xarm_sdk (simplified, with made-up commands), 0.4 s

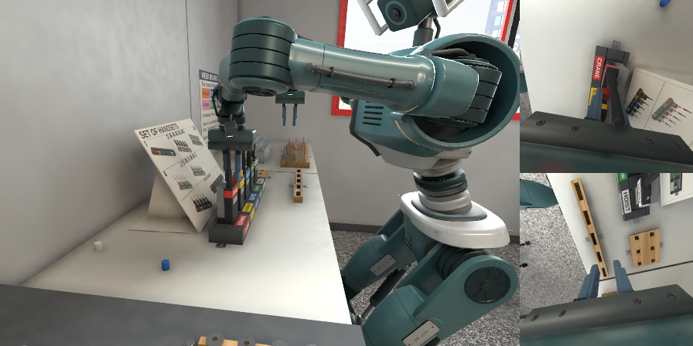R 331 -404 253, 0 0 -100, 100 -2 0, 26. L 452 48 149, -1 0 -100, 100 -3 -1, 14. Base. Camera 288 727 346, 13 -96 -26, -99 -14 2
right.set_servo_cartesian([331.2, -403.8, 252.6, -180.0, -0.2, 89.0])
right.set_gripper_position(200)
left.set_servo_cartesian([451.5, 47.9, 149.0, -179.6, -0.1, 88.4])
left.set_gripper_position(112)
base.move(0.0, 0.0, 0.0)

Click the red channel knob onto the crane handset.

right.set_servo_cartesian([331.0, -403.8, 252.4, -180.0, -0.2, 89.0])
left.set_servo_cartesian([451.5, 47.9, 145.1, -179.6, -0.1, 88.4])
left.set_gripper_position(204)
base.move(0.1, 0.1, 0.0)
